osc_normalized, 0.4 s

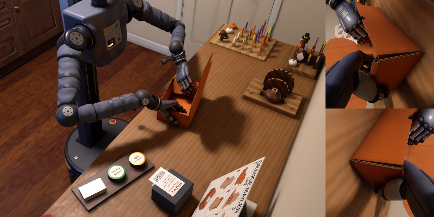R 557 -121 30, 71 -2 -70, -3 100 -6, 8, tips 15 44 124, 21 67 124, 4 65 125, -12 66 122, -27 89 109. L 517 102 53, 69 15 -71, -19 98 3, 46, tips 15 -18 124, 21 -85 126, 4 -73 126, -12 -72 122, -27 -75 109. Base. Camera 999 -1115 1118, -34 65 -68, 86 51 6

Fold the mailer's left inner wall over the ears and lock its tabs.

[0.000, 0.000, 0.000, 0.000, 0.000, 0.000, 1.00, 0.000, 0.000, 0.000, 0.000, 0.000, 0.000, 0.000, 0.000, 0.000, 0.000, 0.000, 0.000, 0.000, 0.000, 0.000, -0.009, 0.023, -0.035, 0.015, -0.005, -0.004, 0.28, 0.005, -0.024, 0.002, 0.000, 0.016, 0.000, -0.001, 0.026, -0.001, 0.000, 0.013, 0.000, 0.000, 0.009, 0.000, 0.000, 0.000, 0.000]
